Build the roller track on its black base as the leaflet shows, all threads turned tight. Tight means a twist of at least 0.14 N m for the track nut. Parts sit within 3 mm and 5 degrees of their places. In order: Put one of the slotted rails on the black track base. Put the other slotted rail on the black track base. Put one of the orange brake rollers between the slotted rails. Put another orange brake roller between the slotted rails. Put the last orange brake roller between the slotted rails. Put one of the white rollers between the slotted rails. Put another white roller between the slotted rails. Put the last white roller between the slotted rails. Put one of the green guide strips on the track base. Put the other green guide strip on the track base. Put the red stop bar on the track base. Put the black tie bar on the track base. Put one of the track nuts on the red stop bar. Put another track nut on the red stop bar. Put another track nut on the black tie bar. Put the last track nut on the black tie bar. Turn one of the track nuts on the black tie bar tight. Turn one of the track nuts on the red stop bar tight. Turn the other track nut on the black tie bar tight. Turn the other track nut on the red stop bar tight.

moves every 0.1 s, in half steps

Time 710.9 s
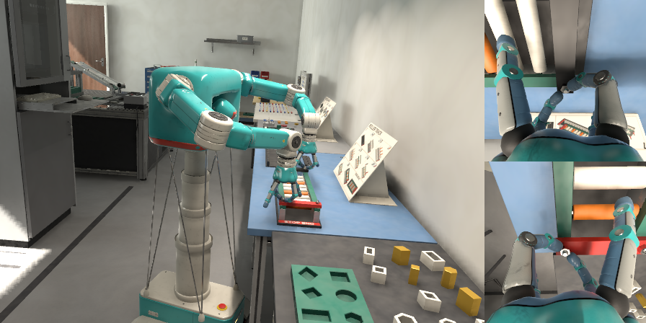C516 R544621561501600501574500432015t500485610i585500617m500514610r414500617e485555520 L578620661499600500427500568015t500514610i586500617m500486610r415500617e568549731

R498496501497390500500i503500498r497500498 L497498500500390500500r500500499
R498496501497390500500i507500495m500501501r494500495 L497498500500390500500
R499496498500390500500t500499501i508500494m500501501r492500494e503484498 L498498501500390500500t500501501i503500498m500499501r496500498
R499498498500390500500i507500494m500501501r493500495 L498498501500390500500i507500495r493500496
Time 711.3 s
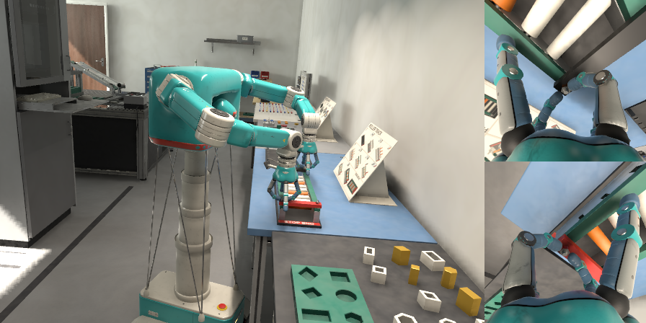C516 R544621561500600501600500507017t500484611i590500613m500515610r409500613e486552520 L578620661500600500400500493015t500514610i586500616m500485610r414500616e567552732

R500496500499390498500i505500496r495500496 L497496500500390500500t500502501r492500494
R498496501499390498500t500504500i504500497m500497500r497500498 L498496501500390500500t500497501i508500493m500503501r493500494
R498496501497390500500t500503498i502500499m500497498 L498498501500390500500t500498499i505500496m500503499
R498498501498406501500t500508494i497500502m500488492r501500501 L498498501502406499500t500492494i502500498m500512492r498500498
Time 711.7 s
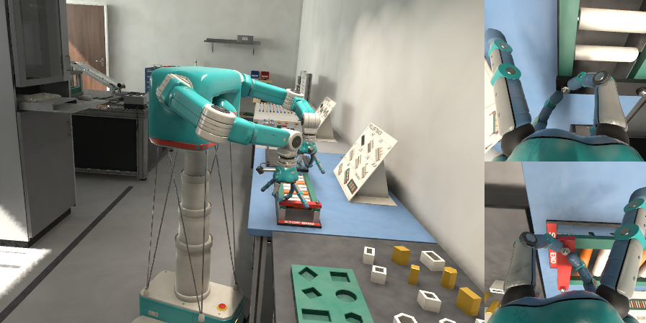C516 R544621561501600501563499577014t500486611i596500609m500514610r405500609e487550520 L578620661500600500437500423013t500513611i594500611m500486611r407500612e566555732

R498498501500480500500t500501499i500500499m500498499r499500499e503494500 L497498500500480500500t500498499i502500498m500503498r497500497
R497498500500562500500t500503499i498500502m500496498r501500501 L497496500500562500500t500495498i499500500m500507496r499500499
R497498500500602500500i497500502m500495498r503500502 L497498500500602500500i496500503m500508496r500500499
R498498501503610500500t500504498m500493496r503500503 L498498501500610500500t500497498i495500504m500507496r501500501
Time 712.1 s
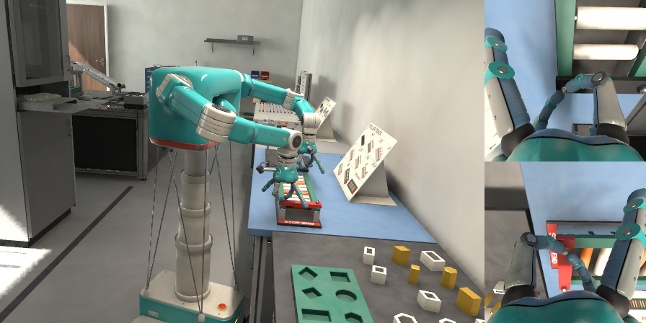C516 R544621561500600501580499560009t500488609i594500611m500511609r406500611e487550520 L578620661500600500420500440008t500510609i593500611m500488609r409500613e567554732

R498500501502610499500t500505498i495500504r503500503 L498498501500610500500t500497498i496500503m500508495r501500501
R498500501500610500500t500506497i496500503m500491494r505500504e498508501 L500498500500610500500t500496497i495500504m500509494r501500500
R498500501501610502500i496500503m500490494r504500503 L500498500500610500500t500495497i494500504m500510494r501500501
R498500501503610500500t500507496i494500504m500489493 L500498500500610500500t500494497i494500504m500511493r502500502
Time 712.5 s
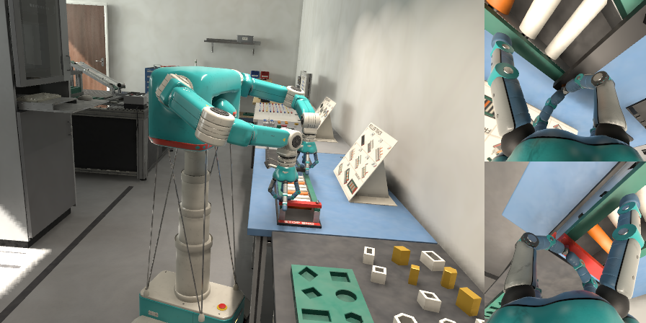C516 R544621561500600501599500483009t500489610i588500615m500511609r412500615e486552520 L578620661500600500401500517008t500511609i587500615m500489610r411500615e567551731

R498500501502610499500i494500504m500488492r501500500 L500498500500610500500i494500504r505500504
R498500501500610500500t500506497i497500502m500491494e498510501 L500498500500610500500t500495497i497500502m500508495r503500502
R498500501500610500500t500502499i501500499m500497498 L500500500500610500500t500498499i501500499m500503498r499500499
R498500501500602500500t500499500i504500497m500501500r497500498 L500500500500602500500t500501500i503500498m500499500r497500498
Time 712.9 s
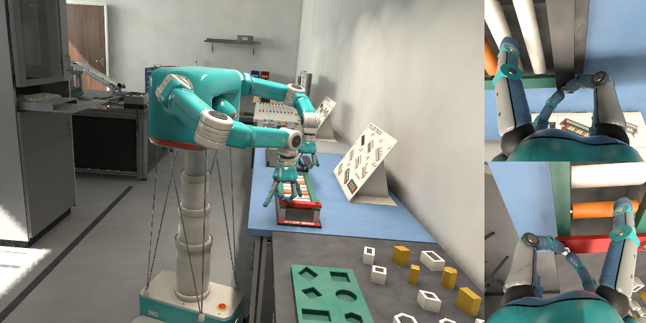C516 R544621561501600500555500417009t500489610i584500617m500511610r416500618e485555520 L578620661500600500445500583008t500511610i583500618m500489610r414500617e568548731

R498500501502564499500t500497500m500502500 L500500500500564500500t500502500m500497500
R500500500502524499500i502500499m500502500 Lt500503500r498500499
R500498500500504500500m500502500 L500498500500504500500m500497500
Rt500499500i501500499r497500498
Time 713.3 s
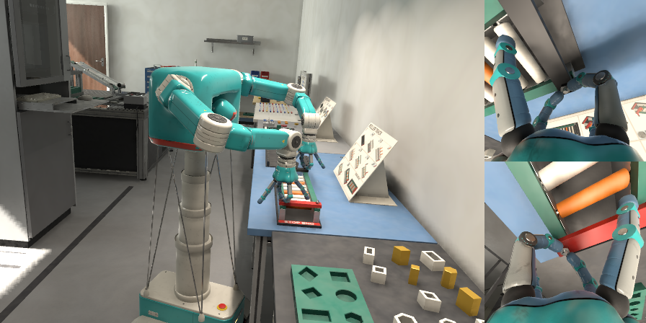C516 R544621561501600500529500404014t500486610i588500615m500513609r414500617e485557521 L578620661499600500471500596014t500514610i585500617m500487610r411500615e568548731

Rt500499501i505500497m500502501r495500496 Lt500501500i504500497r497500498
Rt500498501i507500495m500502501 Lt500501501i508500495m500498501
Ri506500495 L497498500t500501501i508500494r496500497
R498498501500492500500i503500497m500502501r496500497 L497498500500492500500t500501501i507500495r496500496
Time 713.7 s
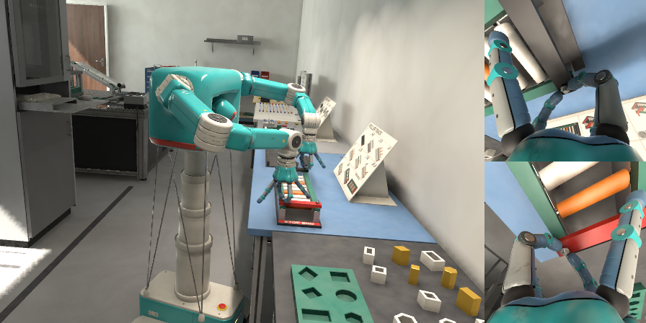C516 R544621561501600500529500404017t500484611i594500611m500515610r412500615e485556521 L578620661499600500471500596017t500515611i592500612m500485610r409500613e568548731

R498498501500454500500i503500497m500501501r491500493 L497498500500454500500r496500496
R498496501500414500500i503500497 L497498500500414500500i503500498r497500497
R497496500499394498500 L498498501500394500500t500501500
R497498500499390498500e503482498 L498498501500392500500
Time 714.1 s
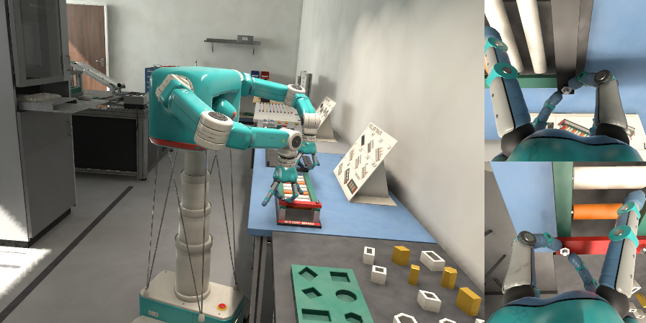C516 R544621561501600501573500432019t500484611i593500612m500516611r406500610e485555520 L578620661499600500426500568018t500516611i596500609m500484611r408500612e568549731

R498498501498390501500 L497498500500390500500i501500499
R500496500498390501500 L497498500500390500500
R500498500500392500500i505500495 L498498501500390500500
R500496500499390498500 L498496501500390500500
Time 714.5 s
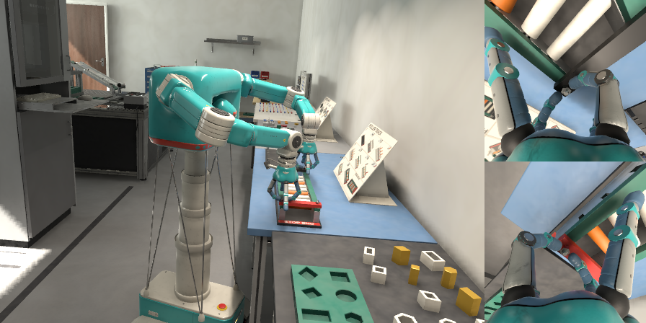C516 R544621561500600501600499507019t500484611i592500612m500516611r405500610e486552520 L578620661499600500400499493018t500516611i595500610m500484611r408500612e567552731

R498496501499390498500i503500497 L498496501500390500500
R498496501500390500500t500504500i503500497m500496500r499500499 L498498501502390499500t500496500m500503500r495500496
R498498501498390501500t500502499m500496498 L498498501502392499500t500497498i501500499m500503498r496500496
R497498500497406500500t500508494i502500499m500487491r501500501e504486499 L497496500500406500500t500491494i499500501m500513491r498500498
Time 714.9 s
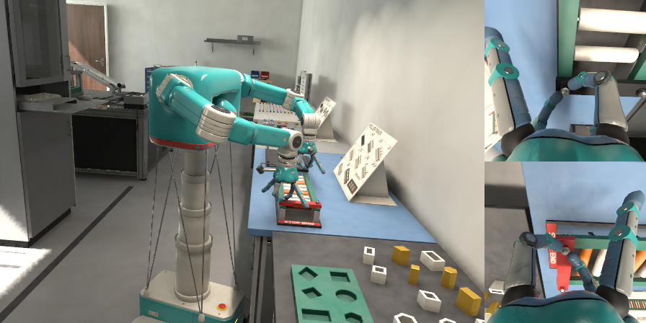C516 R544621561500600501563499577014t500486611i592500612m500514611r405500610e487550520 L578620661500600501437500423014t500514611i595500610m500486610r406500611e566555732

R498498501499482498500t500501499i504500497m500497498r499500499 L497498500499480498500t500499499i501500499m500502499r497500498
R498496501500562500500t500504498i502500499m500494497r501500500 L497498500499562498500t500497499i499500500m500507497r499500499
R497498500503602500500i498500501m500493496r502500501 L497498500500602500500i498500501r500500499
R497498500503610500500t500505497i496500503m500492495r503500502 L499498498500610500500i498500501m500506497r503500502
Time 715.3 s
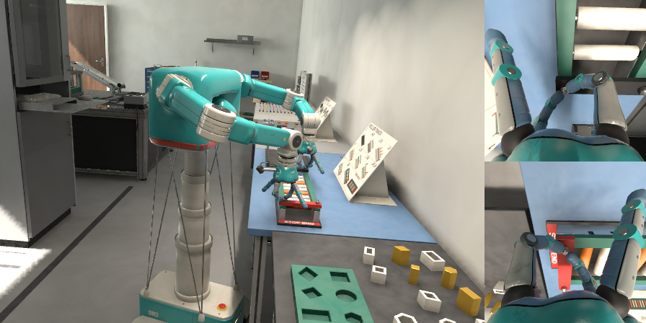C516 R544621561500600501580499560009t500488609i593500611m500511609r409500613e487550520 L578620661500600500421500439009t500511608i592500612m500488609r407500611e567554732

R497498500500610500500t500506497i495500504m500491494r501500501e497506500 L499498498500612500500r505500504
R498500501500608500500i495500504m500490493r501500500 L499498498500612500500t500497499i501500499m500507497r503500503
R498500501502610499500t500507496i495500504m500489492r501500500 L499498498500612500500r504500503
R498500501503610500500i494500504m500488492r501500501 L499498498500612500500
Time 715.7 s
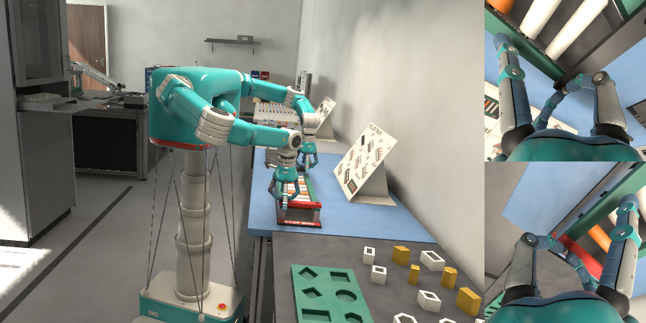C516 R544621561501600501599499483009t500489609i588500615m500511609r413500615e486552520 L578620661500600500401500516009t500511609i588500615m500489610r411500614e567551731

R498500501501610502500r506500504 L499500498501610502500t500496498i502500498m500507496r501500501
R498500501500610500500t500505497i498500501m500491494r505500503e498508501 L499500498501610502500t500497498i502500499m500505497r501500501
R498500501502610499500t500502499i502500499m500497498r501500500 L499500498500610500500t500499499i501500499m500502499r501500500
R498500501502596499500t500499500i503500498m500501500r496500497 L499500498498596501500t500501500i501500499m500499500r501500500
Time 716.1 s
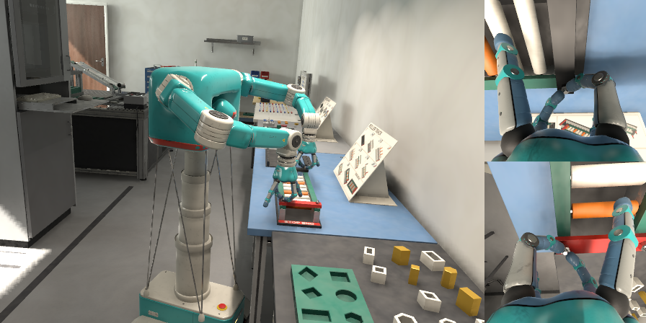C516 R544621561501600500555500417009t500489610i585500617m500511609r417500618e485555520 L578620661499600500444500583009t500512609i588500616m500489610r413500616e568548731

R498500501500520500500t500498500m500502500 L500500500500522500500t500502500m500497500r499500499
R498500501500438500500t500497500m500503500 L500500500500440500500t500502500i498500502
R500498500500398500500 L498498501500398500500
R500496500499390498500 L497498500500390500500
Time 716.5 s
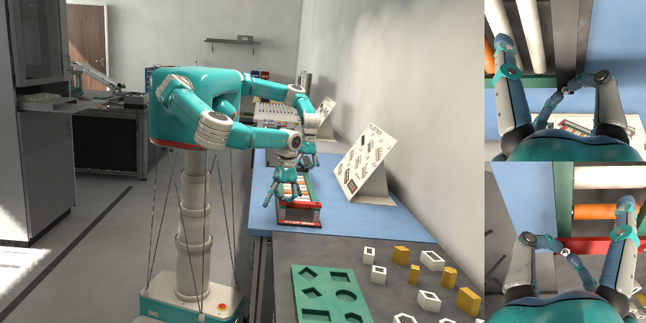C516 R544621561501600501573500432014t500486610i587500616m500513609r413500615e485555520 L578620661499600500426500568014t500514609i587500616m500487610r412500615e568549731

R498496501499390498500i503500498r498500499 L497498500500390500500i501500499m500499500r499500500
R498496501498390501500t500499501i506500496m500502501r495500496e507482500 L498498501500390500500t500501501i506500495m500498501r496500497
R498496501498390501500i507500495r494500495 L498496501500390500500i508500494r495500496
R500496500499390498500t500498501i506500495m500502501r494500495 L498496501500390500500t500502501i508500494r496500497
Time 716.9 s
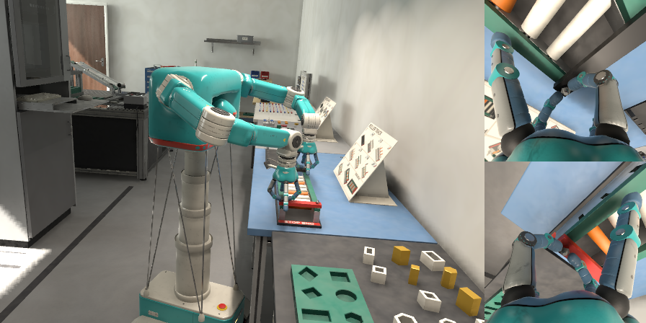C516 R544621561500600501600500507016t500485610i592500612m500515610r409500612e486551520 L578620661499600500400499493016t500515610i591500613m500485610r410500614e567552732

R497498500499390498500m500501501 L497496500502392499500i505500496m500499501
R500498500500390500500t500504501i503500497m500497501r497500498 L497498500502392499500t500497501i503500497m500503501r495500495
R500498500498390501500m500496501 L498498501500390500500t500498499i501500499m500503498r497500497
R498496501497406500500t500505497i501500499m500493496r501500501 L500498503500404500500t500492495i499500501m500512492r501500500
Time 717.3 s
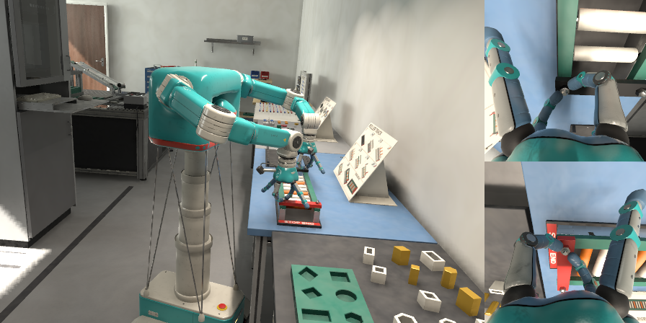C516 R544621561500600501564499577013t500487611i594500611m500514611r404500608e487550520 L578620661499600500437500423014t500514611i594500610m500486611r405500610e566555732

R498496501499480498500t500510492i499500501m500484488r503500503e503492500 L498498501500480500500t500488490i497500502m500519484r505500504
R498498501502562499500t500511491i496500503m500483487r506500505 L499498498499562498500t500489491i495500504m500518485
R498498501503602500500t500507495i493500505m500490493 L498496497499602498500t500491494i495500504m500516488r505500504
R498498501501610502500t500505497m500493495r505500504 L499496498500610500500i495500504r505500504
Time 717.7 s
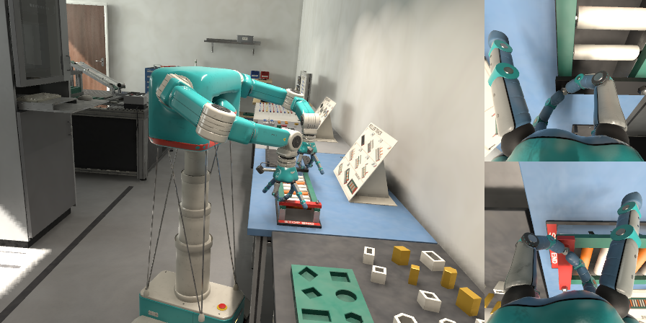C516 R544621561501600501580499560009t500489610i589500614m500511610r408500613e487550520 L578620661500600500421500439009t500511608i590500614m500488609r410500613e567554732

R498498501501610502500i494500504m500493496r505500504 L499496498500612500500i494500504r506500504
R498498501500610500500t500504497i494500504m500494496r505500504 L499498498500612500500t500492495i496500503m500515489r506500504
R498498501502610499500i494500503r505500503e497506500 L499498498500612500500t500493495m500514490r506500503
R498500501502610499500i495500503m500495496 L499498498498610501500i497500502m500513490r506500503
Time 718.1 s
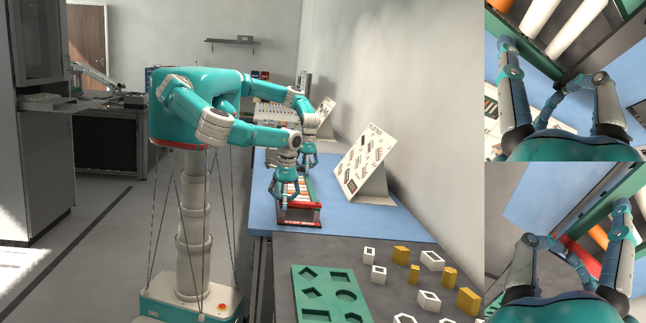C516 R544621561501600501599499483009t500489610i582500619m500511610r414500617e486552520 L578620661500600500401500516008t500511609i586500617m500489609r417500618e567551731

R498498501502610499500t500503498i496500502 L499498498498610501500t500494495i499500501m500512491r506500503
R498498501500610500500m500496498r502500501 L499498498500612500500t500495497m500509494
R497500500501610502500t500501499i500500499m500498499r500500501 L499498498500612500500t500498499i501500499m500503498r499500500
R498500501501602502500t500499500i502500499m500499500r499500500 L501500502500602500500t500500499m500499500r497500498
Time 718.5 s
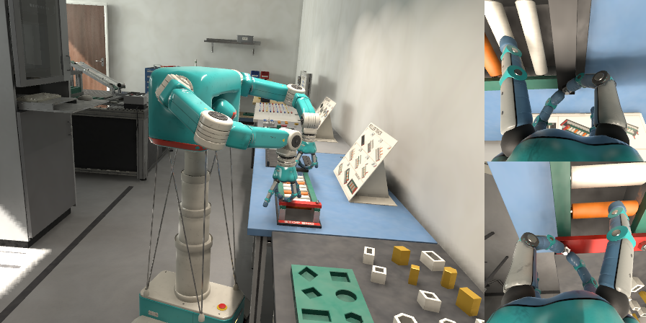C516 R544621561501600500555500417010t500488610i579500620m500512610r417500618e485555520 L578620661499600500444500583010t500512610i584500618m500489610r421500620e568548731

R500500500500564500500t500498500m500501499e497504500 L504500502500564500500t500501499m500498500r497500498
R500500500500524500500t500497500m500502499 L504498502500524500500m500497500
Rm500502500 Lt500501500
Rt500498501i505500497m500503501r497500497
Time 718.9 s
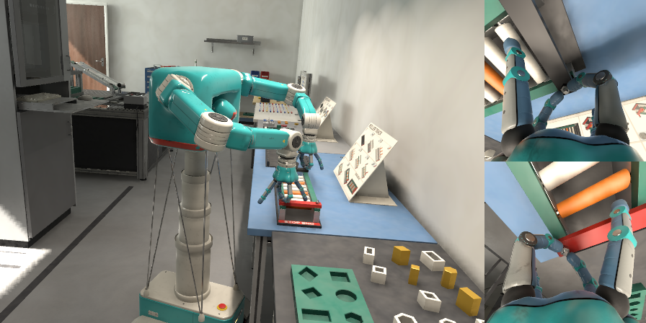C516 R544621561500600500529500404014t500486610i581500619m500513609r415500618e485556521 L578620661498600500470500596013t500514609i581500620m500487609r419500619e568548731

Ri510500493
Ri510500493m500502501r491500493 Li505500497r498500499
R498498501500494500500t500499501i510500493r490500492 L498498501502494499500t500501501i507500495m500499501r492500495
R498498501499464498500i507500495m500501501 L497498500502466499500t500502501i511500492r490500494
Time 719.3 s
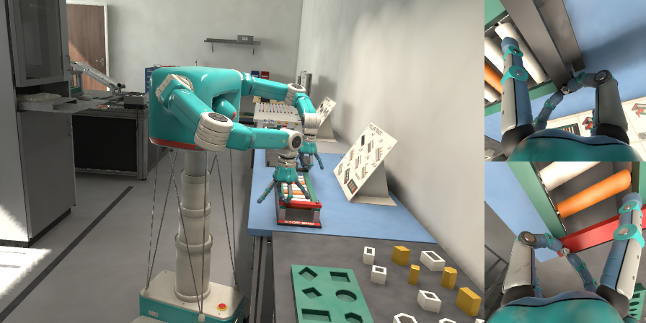C516 R544621561500600500531500405017t500485611i592500612m500515610r411500614e485556521 L578620661499600500469500595014t500514609i584500618m500486609r416500617e568548730

R498498501499430498500r494500495 L497496500499434498500t500502501m500498501r491500494
R500498500500414500500i502500498r495500496 L498496501499418498500t500501501r494500495
R498496501500412500500r497500497 L498498501500416500500t500501501i504500497m500499501r495500496
R497496500500412500500r497500497 L498498501500416500500i503500497
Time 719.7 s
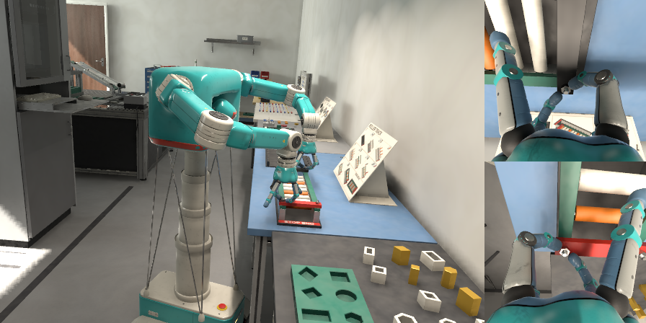C516 R544621561501600501578500437018t500484611i595500610m500516611r406500610e485554520 L578620661499600500424500565018t500516611i590500614m500484610r407500611e568549731

R497498500499412498500i503500498r498500498 L498498501500414500500i503500497r497500498
R500498500499412498500 L498498501500414500500i503500497
R498496501498412501500i502500498e508484501 L499498498500416500500i503500497
R500496500498410501500 L499498498500416500500
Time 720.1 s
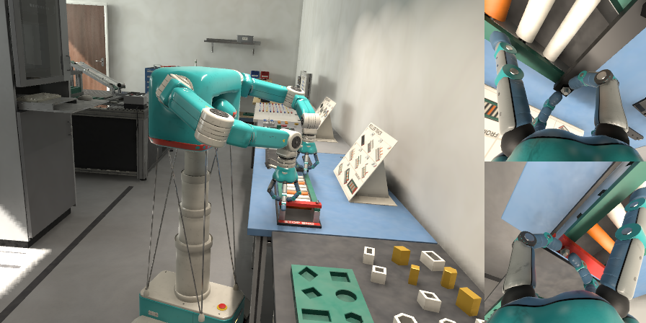C516 R544621561501600501600500497018t500484611i596500608m500516611r404500608e486552520 L578620661500600500400500507018t500516611i590500614m500484611r404500608e567551731

R500496500499410498500 L498498501500416500500
R498498501500412500500 L498496501500414500500
R498498501500418500500 L498496501500420500500
R498498501500448500500 L498504501500450500500
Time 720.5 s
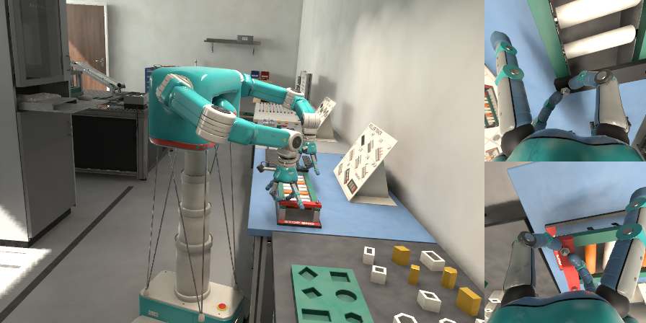C516 R544621561500600502582499558018t500484611i596500608m500516611r404500608e487550520 L578620661499600500415499448018t500516611i590500614m500484611r404500608e567553732

L498508501
hold
R500498500499500498500 Lm500499501
R500498500 Lt500497501i506500494m500503501
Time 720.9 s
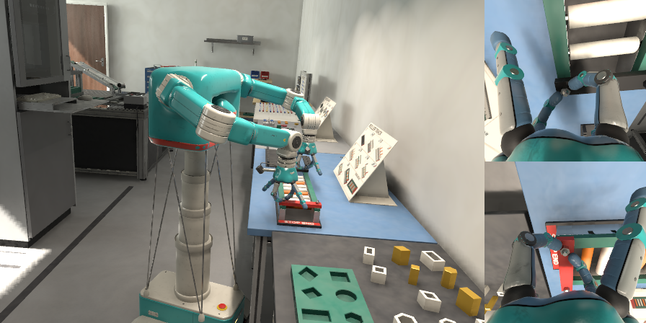C516 R544621561501600501576499564018t500484611i596500608m500516611r404500608e487550520 L578621661500600500419500441017t500516610i590500614m500485610r404500609e567554732

Lt500496501m500504501
hold
Lt500497501m500499501
Lt500497501
Lt500495496i503500497m500510494r501500501
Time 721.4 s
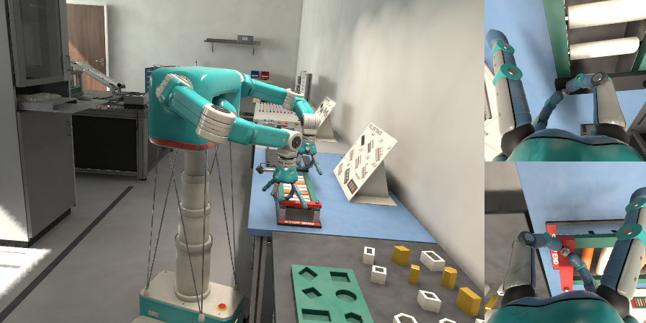C516 R544621561501600501576499564018t500484611i596500608m500516611r404500608e487550520 L578621661500600500419500441010t500510610i592500612m500486610r404500609e567554732

Lt500489490i501500499m500521483r504500503
Lt500484485i498500502m500527474r506500505
L498502501500506500500i496500503m500526475r505500504
L498502501500528500500i496500503r505500504
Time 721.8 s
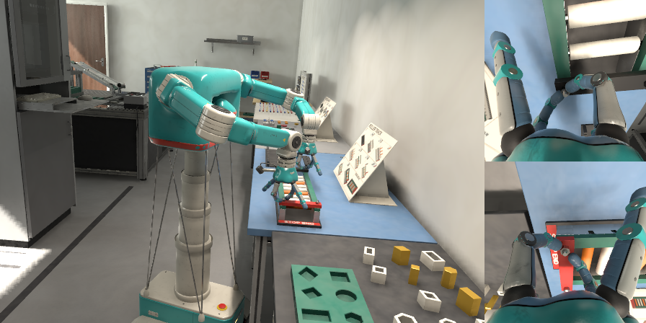C516 R544621561501600501576499564018t500484611i596500608m500516611r404500608e487550520 L578621661500600500418500442008t500510609i589500614m500488610r409500613e567554732

L498502501500554500500i496500502r505500504
L497502500500568500500i497500502r506500504
L498502501500572500500i496500502r505500504
L498502501500564500500i495500503
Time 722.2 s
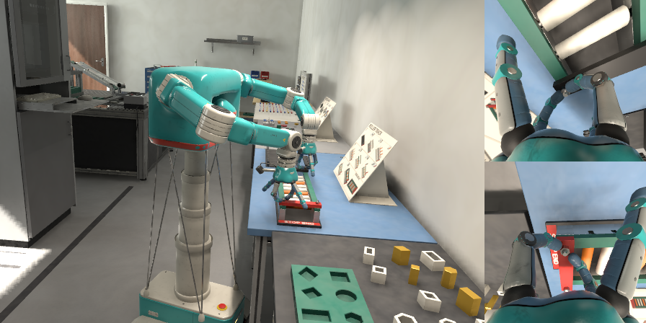C516 R544621561501600501576499564018t500484611i596500608m500516611r404500608e487550520 L578621661500600500402500482008t500510610i585500617m500488610r415500617e567552731

L498502501500554500500i495500503r503500502
L498502501500548500500t500483485i495500503r501500501
L498504501500542500500
L500504503500526500500
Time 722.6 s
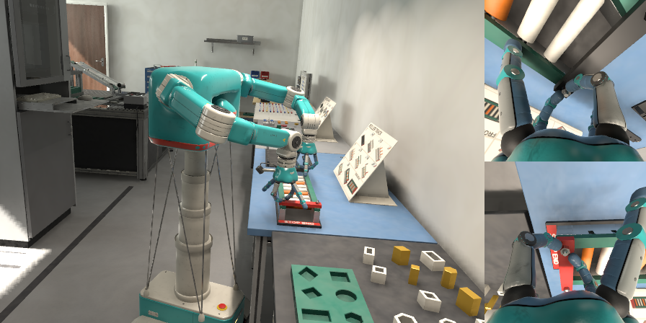C516 R544621561501600501576499564018t500484611i596500608m500516611r404500608e487550520 L578621661500600499401500515009t500510610i579500621m500488610r416500618e567551731

Lt500483484m500527474r499500499
hold
hold
Lt500491492m500516488r498500499
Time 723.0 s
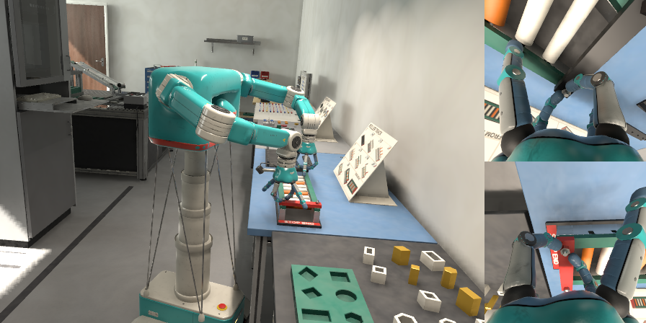C516 R544621561501600501576499564018t500484611i596500608m500516611r404500608e487550520 L578621661500600499402500519009t500510610i578500621m500488610r419500620e567551731

R500500500 L500502503t500499500m500501500r498500499
L500500503t500502500m500499500
R498502501 L500498503t500503500m500497500
R498502501 Lt500503500m500497500
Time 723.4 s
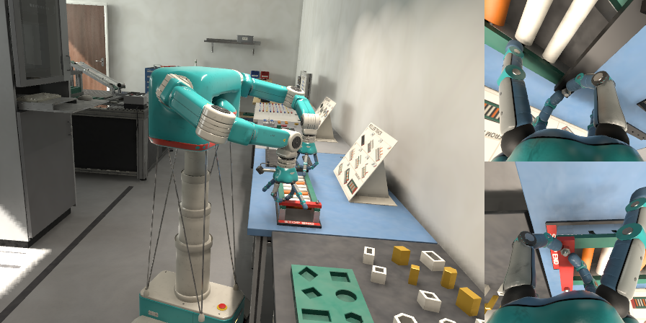C516 R544621561501600501576499564018t500484611i596500608m500516611r404500608e487550520 L578621661500600499402500520012t500512610i578500621m500487610r417500619e567551731

R498504501 L498496501m500497500
L498494501t500502500
R498506501t500499501 Lt500502500i502500499m500499500r498500499
Li510500494m500500501r494500496
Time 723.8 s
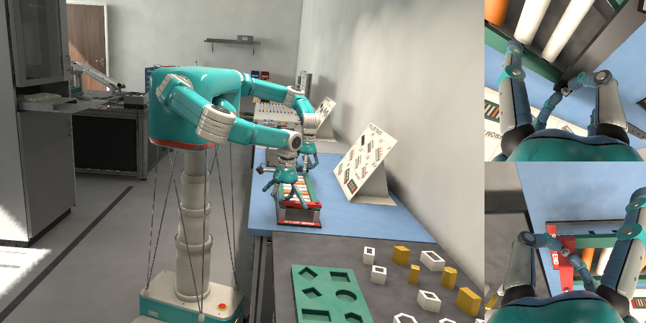C516 R544622561501600501576499564018t500485610i596500608m500516611r404500608e487551520 L578620661500600499402500520017t500515610i579500621m500484610r417500619e567551732

Rm500501501 Lt500501501i513500491m500500501r492500494
Rt500503501m500496501 Li512500492r494500496
Li508500494r492500493
Rt500503501m500496501 Li506500495
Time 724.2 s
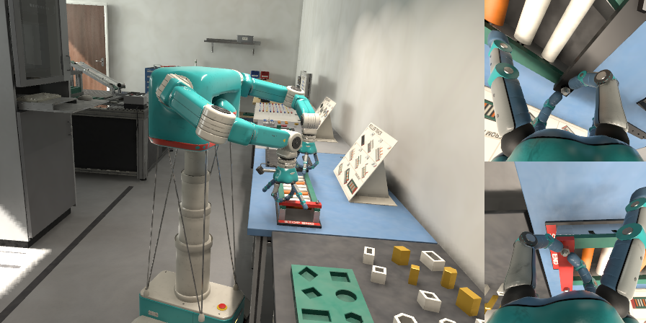C516 R544622561501600501576499564013t500487610i596500608m500513610r404500608e487551520 L578620661500600499402500520018t500516611i592500612m500484611r410500614e567551732

Rt500498501m500496501
Rm500496501 Li503500497r496500497
Rt500506496i498500502m500491493r502500502
Rt500514490i495500504m500482484r505500504
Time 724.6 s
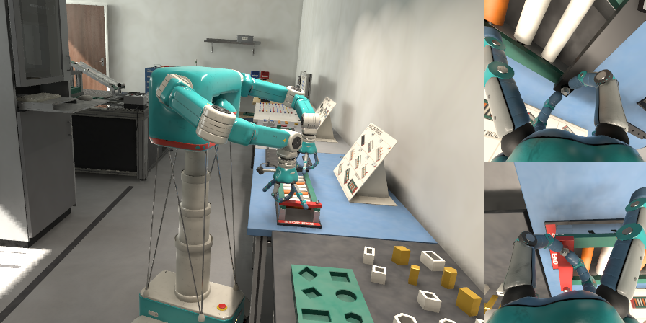C516 R544622561501600501576499564009t500486610i596500608m500509610r404500609e487551520 L578620661500600499402500520018t500516611i596500609m500484611r404500608e567551731

Rt500519485m500477475
R497502500501518502500i495500504r505500504
R497502500501548502500i495500504m500475475r505500504
R497504500500570500500i495500504r505500504
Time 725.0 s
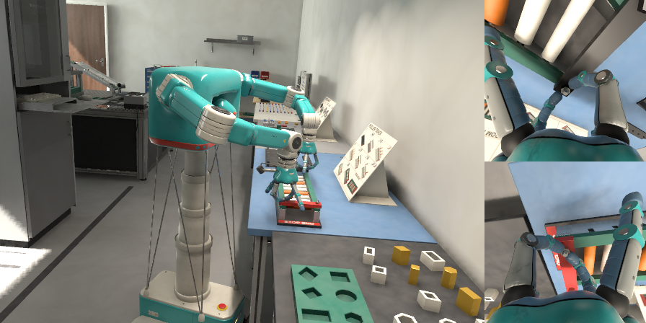C516 R544622561501600501586499552008t500488610i590500613m500510610r410500613e487551520 L578620661500600499402500520018t500516611i596500608m500484611r404500609e567551731

R497504500500578500500i494500504r506500504e497506500
R497504500501572502500i494500504r506500504
R497504502501560502500i494500504r506500504
R497504502500550500500i494500503m500475474r506500503
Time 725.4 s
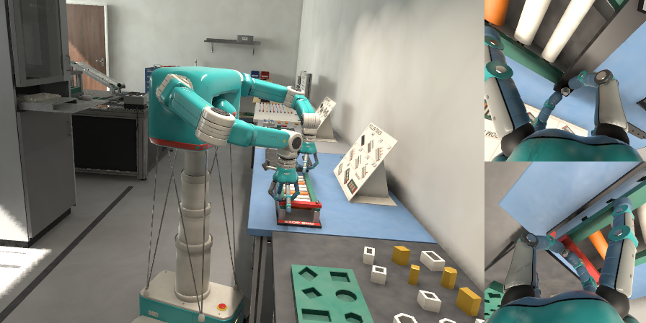C516 R544622561501600501600499504008t500488610i584500618m500510610r417500618e486552520 L578620661500600499402500520018t500516611i596500608m500484611r404500609e567551731

R497504502500544500500
R497504502500532500500
R497504502501516502500i497500502r503500501
Ri496500502r504500502
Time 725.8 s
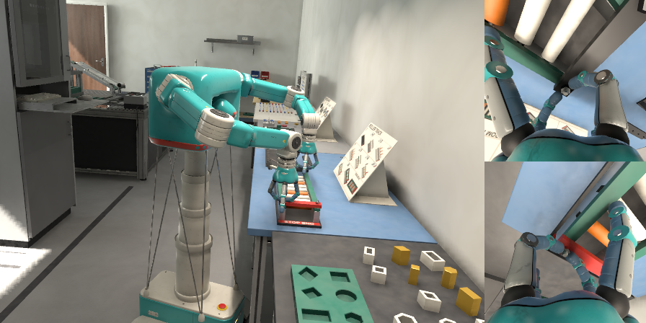C516 R544622561501600500598499482009t500488610i579500620m500510610r422500620e486553520 L578620661500600499402500520018t500516611i596500608m500484611r404500609e567551731

R497504502500504500500
Ri499500500
Ri499500500
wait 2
L500498500
hold
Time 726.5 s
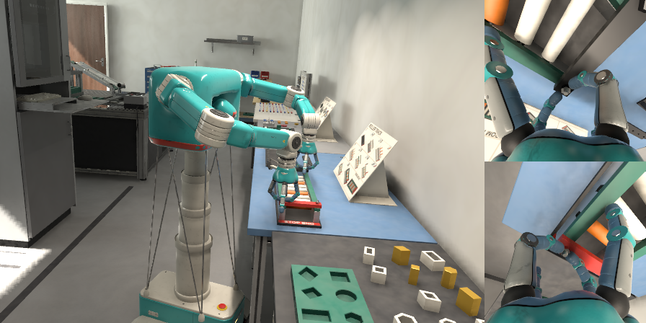C516 R544622561501600500598499482009t500488610i575500622m500510610r425500622e486553520 L578620661500600499402500520018t500516611i596500608m500484611r404500609e567551731

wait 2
R497502502t500510493m500485489
Rt500500499m500499500
R497500502t500498500m500501500
R497498502t500497500m500503500
Rt500497500m500503500
R498496501
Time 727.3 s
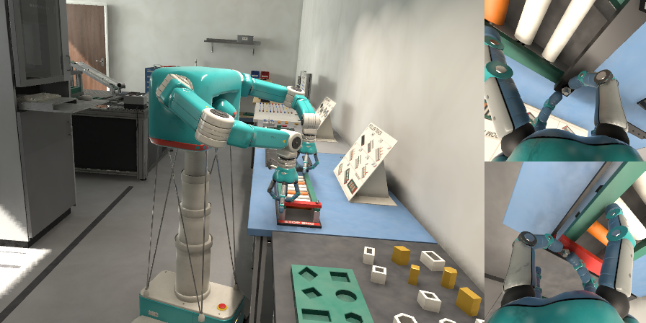C516 R544622561501600500598499481014t500485610i575500622m500512610r425500622e486553520 L578621661500600499402500520018t500516611i596500608m500484611r404500609e567551731

R498494501m500502500
hold
Rt500500501i508500496m500502501r492500496
Ri514500492m500502501r487500493
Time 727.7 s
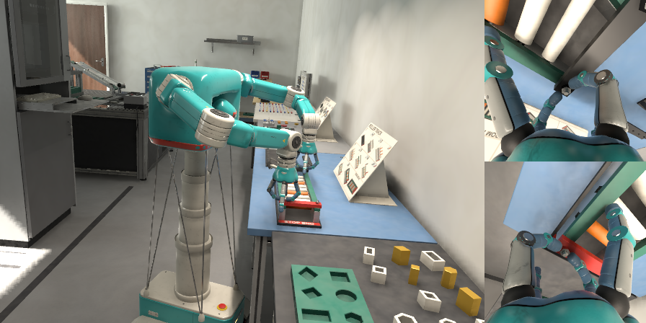C516 R544621561501600500598499481017t500484610i576500621m500514610r423500622e486553520 L578620661500600499402500520018t500516611i596500608m500484611r404500609e567551731

R499496498t500500501i514500492r484500490
Ri513500491
Rr491500493
Ri506500495
